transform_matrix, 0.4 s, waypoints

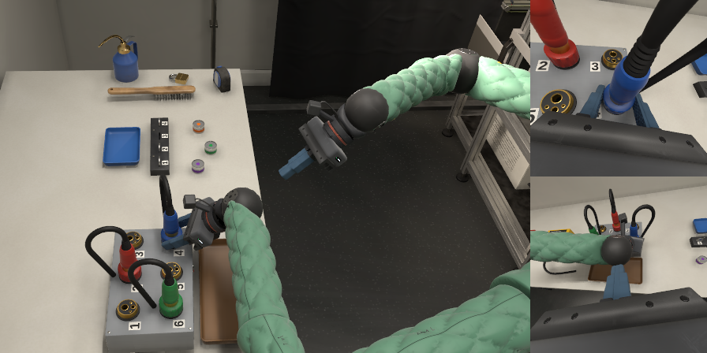R 627 430 311, 29 71 -64, 93 -37 0, 0. L 782 620 100, 60 48 -64, 63 -78 0, 49. Camera 45 1106 1183, 49 -51 -71, -67 -74 8
right matrix: 0.236 0.927 0.291 0.627 0.593 -0.375 0.713 0.430 0.770 0.004 -0.638 0.311; gripper: 0.000
left matrix: 0.503 0.626 0.596 0.782 0.402 -0.779 0.481 0.620 0.766 -0.002 -0.643 0.100; gripper: 0.049

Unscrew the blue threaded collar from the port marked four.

right matrix: 0.236 0.927 0.292 0.627 0.593 -0.375 0.712 0.430 0.770 0.005 -0.638 0.311
left matrix: 0.181 0.961 0.210 0.785 0.618 -0.277 0.736 0.620 0.765 -0.004 -0.644 0.100; gripper: 0.039
